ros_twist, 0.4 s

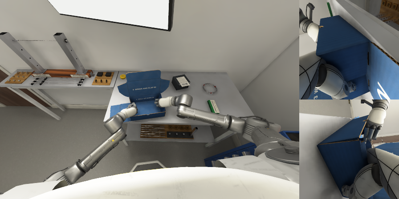R 593 -150 810, 67 4 -74, -6 100 0, 15, tips 16 37 133, 25 69 135, 6 67 134, -11 66 131. L 583 79 828, 92 6 -39, -6 100 1, 0, tips 17 -43 133, 18 -55 135, 7 -48 68, -11 -47 60. Base. Head -6 53. Camera 124 -9 1490, 60 -6 -80, -11 -99 0

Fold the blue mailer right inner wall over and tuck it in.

right_twist: {linear: {x: -0.001, y: 0.000, z: 0.007}, angular: {x: 0.00, y: 0.00, z: 0.00}}
right_gripper: {position: 0.001}
right_thumb: {thumb_x: 0.000, thumb_y: 0.014, thumb_z: -0.006}
right_index: {index_x: -0.002, index_y: -0.011, index_z: -0.004}
right_middle: {middle_x: 0.000, middle_y: -0.010, middle_z: -0.003}
right_ring: {ring_x: 0.000, ring_y: -0.009, ring_z: -0.002}
left_twist: {linear: {x: 0.000, y: 0.000, z: 0.000}, angular: {x: 0.00, y: 0.00, z: 0.00}}
left_gripper: {position: 0.000}
left_thumb: {thumb_x: 0.000, thumb_y: 0.000, thumb_z: 0.000}
left_index: {index_x: 0.000, index_y: 0.000, index_z: 0.000}
left_middle: {middle_x: 0.000, middle_y: 0.000, middle_z: 0.000}
left_ring: {ring_x: 0.000, ring_y: 0.000, ring_z: 0.000}
cmd_vel: {linear: {x: 0.000, y: 0.000}, angular: {z: 0.000}}
head: {pan: 0.00, tilt: 0.00}
